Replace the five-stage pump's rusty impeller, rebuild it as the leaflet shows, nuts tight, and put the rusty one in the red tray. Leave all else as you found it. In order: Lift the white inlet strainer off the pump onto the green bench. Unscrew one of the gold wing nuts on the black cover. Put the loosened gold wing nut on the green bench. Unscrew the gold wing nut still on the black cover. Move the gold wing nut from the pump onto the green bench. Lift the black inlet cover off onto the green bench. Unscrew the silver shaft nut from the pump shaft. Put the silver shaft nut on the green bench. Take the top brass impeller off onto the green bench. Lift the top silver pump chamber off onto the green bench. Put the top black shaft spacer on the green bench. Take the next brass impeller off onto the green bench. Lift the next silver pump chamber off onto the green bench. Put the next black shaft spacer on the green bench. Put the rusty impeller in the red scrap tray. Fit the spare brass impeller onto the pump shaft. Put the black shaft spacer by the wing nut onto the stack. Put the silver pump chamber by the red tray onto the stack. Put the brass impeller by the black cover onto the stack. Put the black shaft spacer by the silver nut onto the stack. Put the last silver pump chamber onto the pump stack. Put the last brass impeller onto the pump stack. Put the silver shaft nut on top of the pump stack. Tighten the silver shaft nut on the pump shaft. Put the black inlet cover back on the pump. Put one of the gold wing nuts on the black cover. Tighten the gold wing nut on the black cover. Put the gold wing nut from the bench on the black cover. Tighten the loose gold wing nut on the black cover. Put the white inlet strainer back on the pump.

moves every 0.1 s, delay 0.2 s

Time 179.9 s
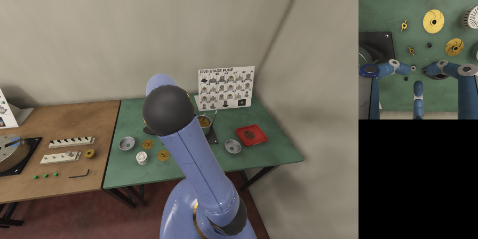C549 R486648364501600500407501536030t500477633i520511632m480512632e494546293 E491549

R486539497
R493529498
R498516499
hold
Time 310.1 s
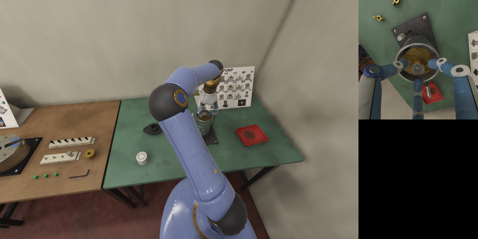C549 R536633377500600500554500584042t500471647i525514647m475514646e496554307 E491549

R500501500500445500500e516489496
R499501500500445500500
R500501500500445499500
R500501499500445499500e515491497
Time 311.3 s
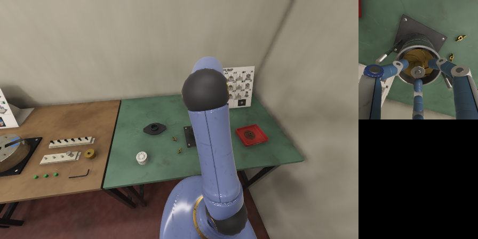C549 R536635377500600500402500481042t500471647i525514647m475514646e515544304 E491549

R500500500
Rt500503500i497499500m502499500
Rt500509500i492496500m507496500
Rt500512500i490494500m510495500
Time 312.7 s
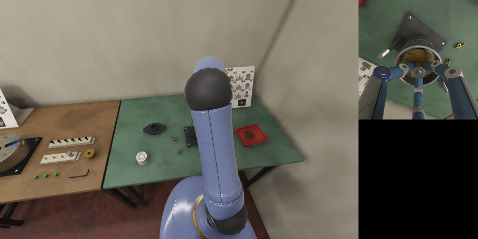C549 R536635377500600500403500477020t500482646i516509646m485509646e515544304 E491549

R500499500500501500500
R500499500500506500500
R500499500500511500500
R500499500500513500500
R500499500500514500500
R500499500500514500500t500523487i470485480m524482482
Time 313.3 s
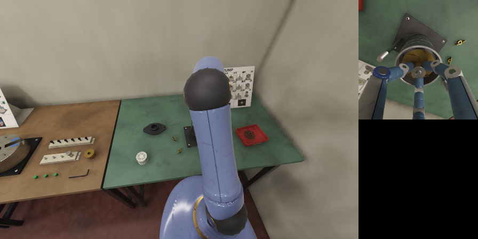C549 R536635377500600500401500487020t500482646i517508646m486510646e515544304 E491549

R500499500500514500500t500526485i467484476m526479479
R500499500501514500500t500529482i463484472m529476475e494501500
R500499499501514501500t500530480i461484469m530474472
R499499499500514501500i460485469m528473472
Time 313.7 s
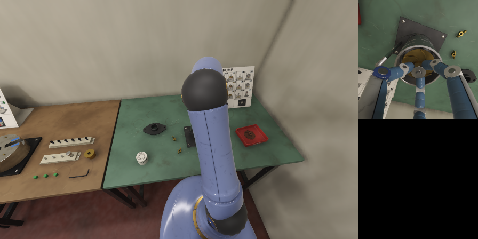C549 R536635377500600500400500507020t500482646i518506646m488512645e514544304 E491549

R499499499500514500500t500530481i460486470
R499499500500510500500i459487469m526470472
R499498500500507500500i459489470
R500499501500505500500
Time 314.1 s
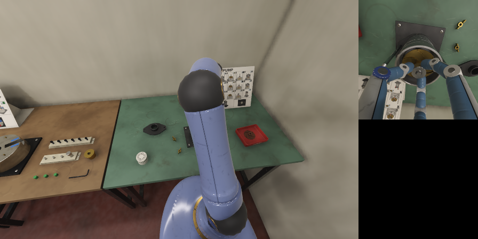C549 R536636377500600500404500527019t500483646i517503646m488514645e511545304 E491549

R500499501500505500500t501530481i461491471m527468471
R500498501500505500500t501530481i460492471m527467471
R500498501500506500500
R500499501500509500500t501530481i459494471m526466470
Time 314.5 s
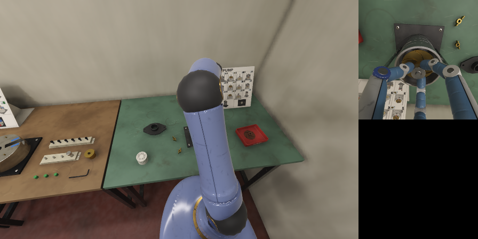C549 R536636377500600500406500533019t500483646i517503645m488514645e511545304 E491549

R500499501500511500500
R500498502501510500500t501530481i459495472m525464470
R500498502501507500500t501530481i459497472
R500500500500498500500t501530481i458498472m524463470
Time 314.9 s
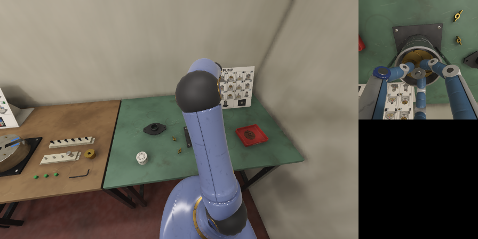C549 R536636377500600500411500545019t500483646i517502645m488514645e510545305 E491549

Rt501530481i458499472
Rt502530481i458499472m524462469
Rt502530481i458500472
Rt502530481m525462469
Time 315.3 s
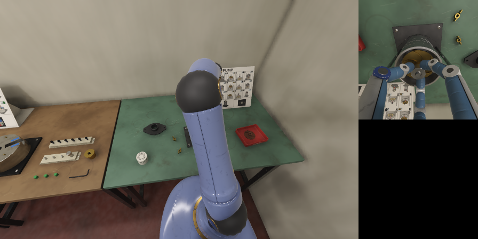C549 R536636377500600500410501543019t500483646i516502645m486514646e510545304 E491549

Rt501520489i469496481m524474479
R500499501t500505498i493500497m506493497
Rt500499500i501500500m500501500
Rt500499500i501501500m499501500
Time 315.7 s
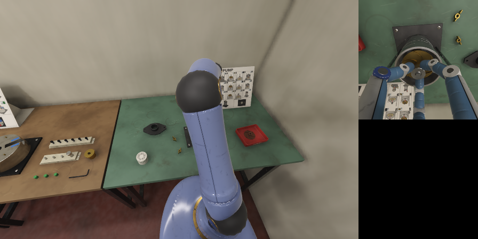C549 R536636377500600500410500543019t500483646i517503645m485512646e511545304 E491549

R500499500t500499500m498500500
Rt500498500i500502500m498500500
R500495500t500493500i505507500m494502500
R500484500t500487500i512512500m488504500
R500474500t500484500i515515500m485506500
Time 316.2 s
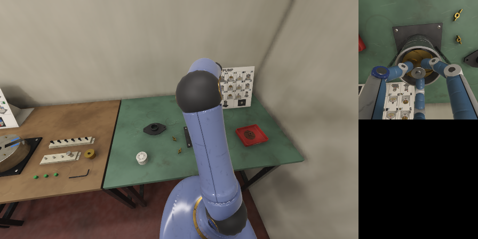C549 R536635377500600500410500544026t500479647i520504646m482514646e511545304 E491549

R500471500t500485500i513511500m486505500
R498475501t500491500i507507500
R490486502
R479494503
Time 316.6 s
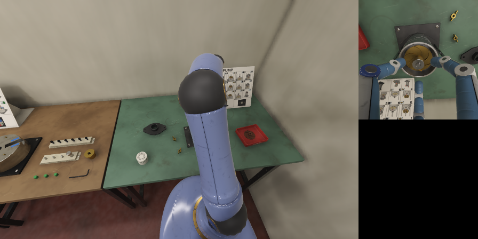C549 R536626377500600500410500544058t500463647i533518646m469519646e512543301 E491549

R465498506499499500500e486505500
R454499507e481507501
R448501508500498501500e480508502
R446503509
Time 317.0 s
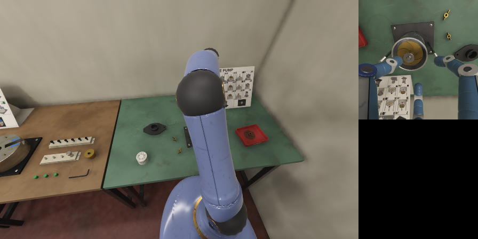C549 R528622378501600500410501544066t500459647i536520646m464521646e510543301 E491549

R446507509
R448512509500499500500
R450519508500498500500
R453525507
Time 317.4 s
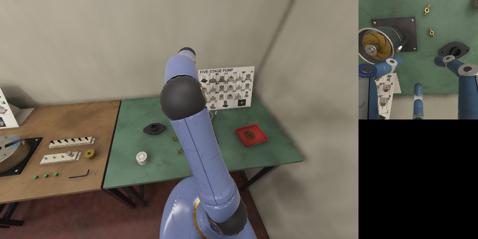C549 R503624382501600499409501542066t500459647i536520646m464521646e499549303 E491549

R457532507501499501500e478520509
R460536507501499501500e478522509
R463539506501498501500e480523510
R466541506e481525511
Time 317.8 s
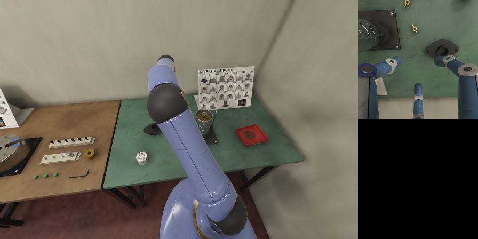C549 R484636386501600499408501540066t500459647i536520646m464521646e490558307 E491549

R467542505
R467543505500499501500
R470544505
R476542505501499501500
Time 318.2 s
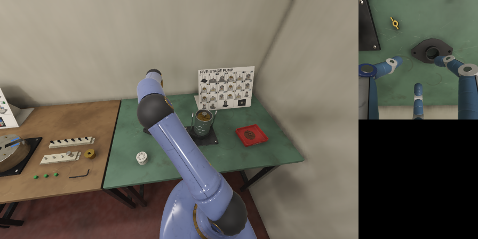C549 R470651388501600499408501539066t500459647i536520646m464521646e484566311 E491549

R485535504
R492525501
R498512501
hold
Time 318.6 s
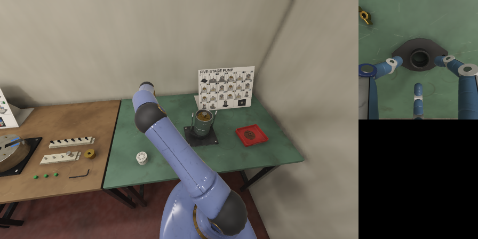C549 R460668389500600499407501537066t500459647i536520646m464521646e479578315 E491549

hold
hold
hold
R500511500500499500500
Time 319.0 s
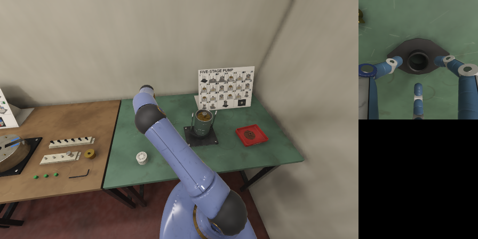C549 R459671390500600500407500537066t500459647i536520646m464521646e478579316 E491549

R499522499e494513502
R499525499500499499500
R500520500
R501512500
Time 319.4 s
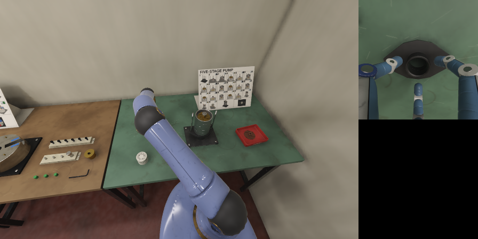C549 R459677389500600499407500536066t500459647i536520646m464521646e478582317 E491549

hold
hold
hold
hold
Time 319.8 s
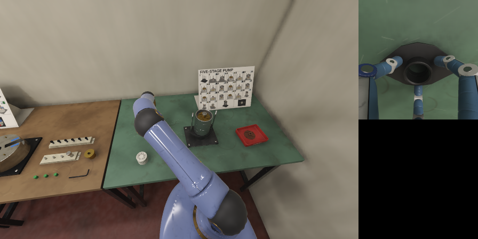C549 R459681390501600500407501536066t500459647i536520646m464521646e476585317 E491549

Rt500503500i498499500m502499500
R500500500t500508500i493496500m507496500
Rt500512500i490494500m510494500
Rt500512500i490494500m510494500
Rt500501500i494497500m506496500
Rt500506498i494497498m506496498
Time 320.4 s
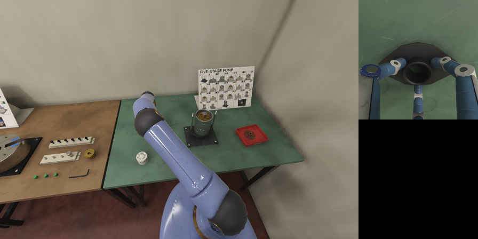C549 R459681390501600500407501536050t500467647i529516646m471517647e476585317 E491549

Rt500514494i484491493m516490492
Rt500523490i475486487m526485486
hold
Ri476486488
Rt500520492
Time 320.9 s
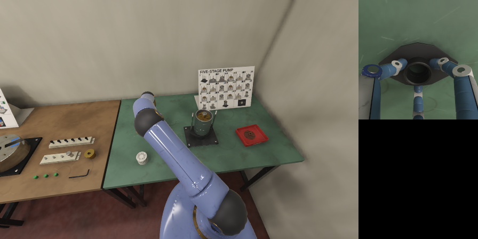C549 R459681389501600500407501536046t500469646i526516646m473516646e476585317 E491549

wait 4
R500498500
hold
R500498500
hold
hold
R500486500
R501472500
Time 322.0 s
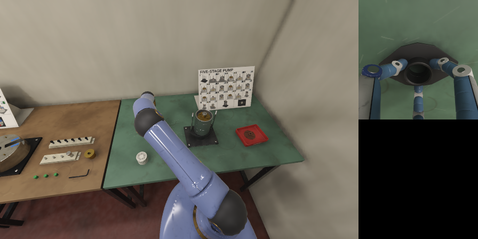C549 R459681390501600500407501536045t500470646i527516646m473516646e476585317 E491549

R503457499
R507449498
R516446497
R527449496e513469488
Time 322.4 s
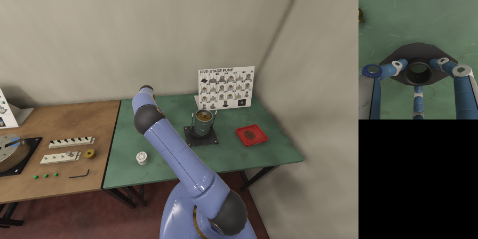C549 R460669389500600500407500536045t500470646i527516646m473516646e478579315 E491549

R534453495499501500500i476485488m524485488
R536455494
R538456494
R538456494500501500500
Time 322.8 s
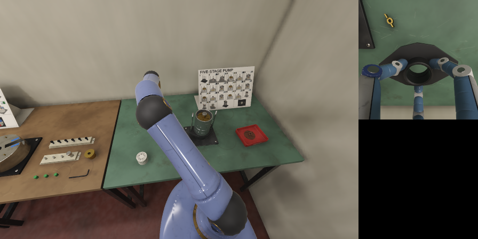C549 R471649388500600500407500537045t500470646i527515646m473516646e484566310 E491549

R539456494
R541457494e519480489
R543462493
R546467492499501499500
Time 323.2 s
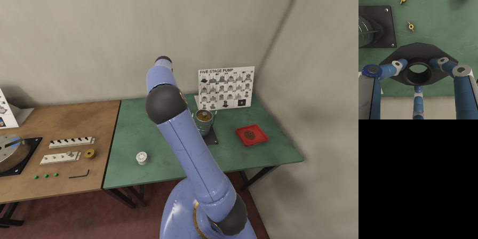C549 R488628385500600501407499538045t500470646i527515646m473516646e495552304 E491549

R551473492
R554480492
R555488491
R556494491500501500500e518491496
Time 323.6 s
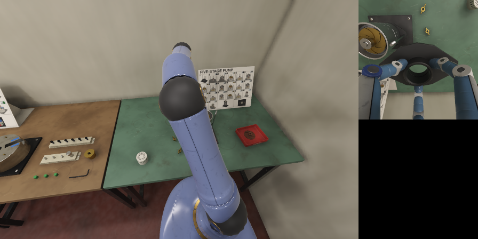C549 R509617381500600500408500539045t500470646i527515646m473516646e504545300 E491549

R554500492
R548506492
R533513494
R518517497500501499500i476486487m523484487
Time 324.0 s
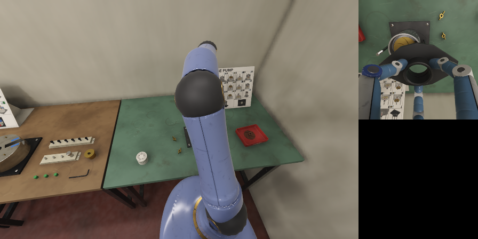C549 R529617378499600500408499539045t500470646i527515646m473516646e510543299 E491549

R506512499
hold
hold
hold
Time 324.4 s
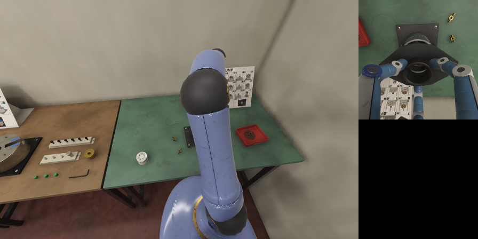C549 R536623377500600500408500540045t500469646i526515646m473516646e513542300 E491549

R500501500
R500504500
R500506499
R500506499
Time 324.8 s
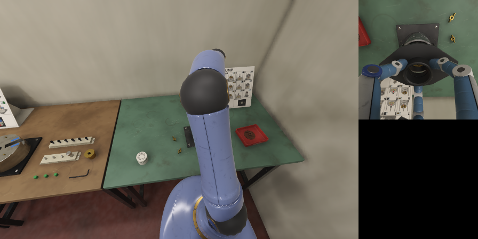C549 R536623377500600500408500540045t500469646i526515646m473516646e513542301 E491549

R500508499
R500510500
R500510500
R500510499
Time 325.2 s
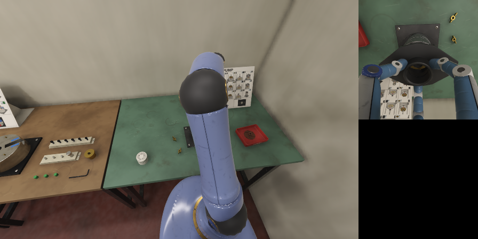C549 R536627377500600500408500540045t500469646i526515646m473516646e512543301 E491549

R500510499
R500508500
R500504500
hold
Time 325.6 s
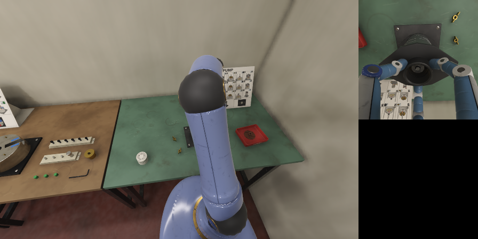C549 R536631377500600500408500540045t500469646i526515646m473515646e512544302 E491549

hold
hold
R500500500t500510497i488492495m513492495
R500501500t500499500i499500500m501500500
Ri501500500m499500500
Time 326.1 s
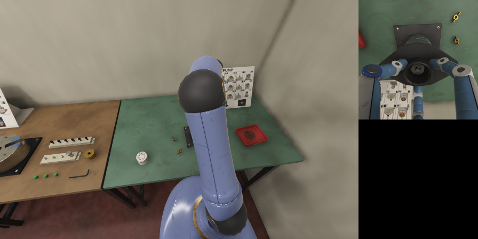C549 R536632377500600500408500540045t500469646i526515646m473515646e512544303 E491549

Rt500499500i501501500m499501500
Rt500499500i501501500m499501500
R500498500t500498500i502501500m498501500
R499487500t500492500i506504500m494504500
R496475499500499500500t500493500m494503500e499496492
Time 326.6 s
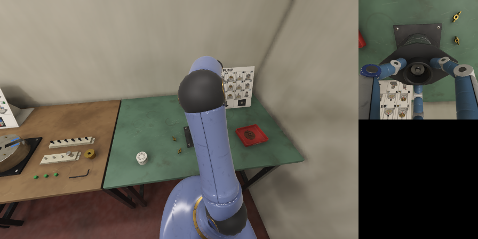C549 R536633377500600500408500540051t500466647i529516646m470517646e512544303 E491549

R485468497i505503500
R472467495
R461473493
R454482491499499500500
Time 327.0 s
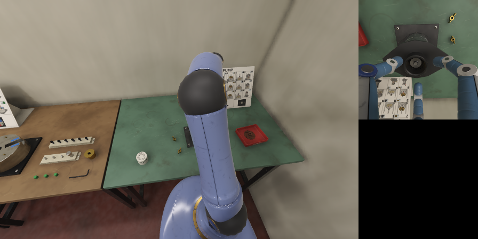C549 R533624376500600500408500539064t500459647i534520646m465520646e511542300 E491549

R450493491
R449503491
R452515491e483503493
R456525491500499501500e481506496
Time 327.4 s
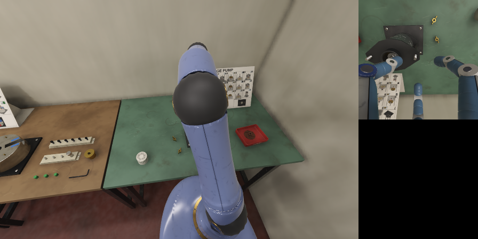C549 R515616373501600500408501538065t500459647i535520646m464520646e509540293 E491549

R465535493
R476544495
R487549498500499500500
R494551499
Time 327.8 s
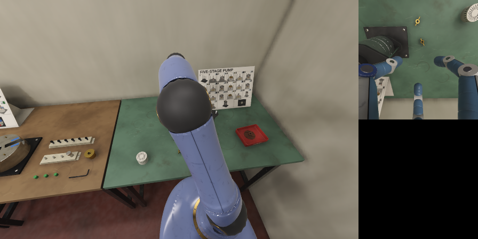C549 R495628370501600500407501538066t500459647i535520646m464520646e500543292 E491549

R498552499e485515515
R500552499e485517517
R501551500e487518518
R501549500e489518519
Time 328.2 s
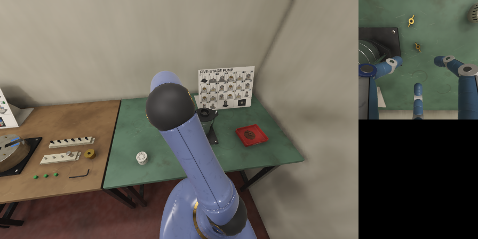C549 R492647369501600499407501537066t500459647i535520646m464520646e495548297 E491549

R502539500501499500500e492515516
R501528500e495511511
R501514500e498506506
hold
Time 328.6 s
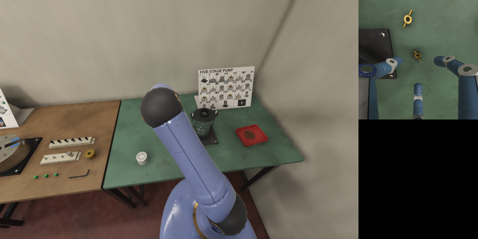C549 R493667369501600499407501536066t500459647i535520646m464520646e490556304 E491549

R500500500
hold
hold
hold
